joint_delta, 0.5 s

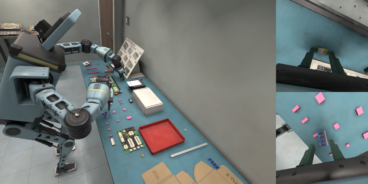R joints 110 66 -80 130 87 -93 -5, 395 -284 66, 0 0 -100, 93 -36 0, 43. L joints 122 23 -105 72 79 -68 -117, 677 164 15, 30 5 -95, -17 99 0, 43. Torso joints 351. Base. Camera 254 -980 713, 39 72 -58, 90 -42 9

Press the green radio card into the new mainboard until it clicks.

R500500500499500500499500 L498497499496499501500457 B500500500
